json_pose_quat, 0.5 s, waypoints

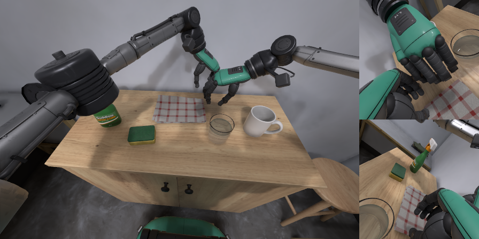R 523 -83 175, 1 20 -98, 6 98 20, 26, tips 15 26 124, 21 67 125, 4 67 125, -12 68 121, -28 69 110. L 610 -43 177, 0 16 -99, 2 99 16, 26, tips 15 -26 125, 21 -67 126, 4 -67 125, -13 -68 121, -27 -70 110. Base. Head 5 40. Camera 155 7 496, 65 7 -76, 8 -100 -1
{"right": {"position": [0.523, -0.083, 0.175], "rotation": [0.000, -0.029, -0.994, -0.102], "gripper": 0.026, "thumb": [0.015, 0.026, 0.124], "index": [0.021, 0.067, 0.125], "middle": [0.004, 0.067, 0.125], "ring": [-0.012, 0.068, 0.121], "little": [-0.028, 0.069, 0.110]}, "left": {"position": [0.610, -0.043, 0.177], "rotation": [0.002, -0.012, -0.997, -0.080], "gripper": 0.026, "thumb": [0.015, -0.026, 0.125], "index": [0.021, -0.067, 0.126], "middle": [0.004, -0.067, 0.125], "ring": [-0.013, -0.068, 0.121], "little": [-0.027, -0.070, 0.110]}, "base": [0.000, 0.000, 0.000], "head": [0.086, 0.699]}

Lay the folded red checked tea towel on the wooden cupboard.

{"right": {"position": [0.510, -0.115, 0.237], "rotation": [0.001, -0.029, -0.995, -0.097], "gripper": 0.034, "thumb": [0.015, 0.020, 0.124], "index": [0.021, 0.073, 0.125], "middle": [0.004, 0.073, 0.125], "ring": [-0.012, 0.074, 0.121], "little": [-0.027, 0.075, 0.110]}, "left": {"position": [0.593, -0.023, 0.241], "rotation": [0.001, -0.008, -0.999, -0.032], "gripper": 0.032, "thumb": [0.015, -0.022, 0.125], "index": [0.021, -0.072, 0.126], "middle": [0.004, -0.072, 0.125], "ring": [-0.013, -0.073, 0.121], "little": [-0.027, -0.075, 0.110]}, "head": [0.084, 0.698]}
